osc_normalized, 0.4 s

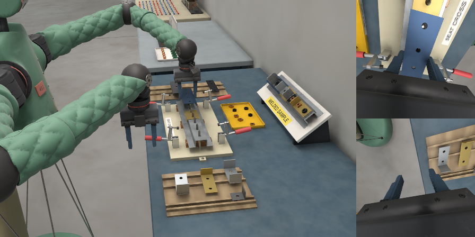R 507 -361 171, 0 -1 -100, 100 0 0, 62. L 718 162 101, 0 0 -100, -100 1 0, 54. Base. Camera 519 -1413 748, 9 90 -43, 99 -11 -4

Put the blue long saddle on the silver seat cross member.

[0.000, 0.000, 0.000, 0.000, 0.000, 0.000, -0.13, 0.002, 0.012, -0.003, 0.000, 0.000, 0.000, 0.20, 0.000, 0.000, 0.000]
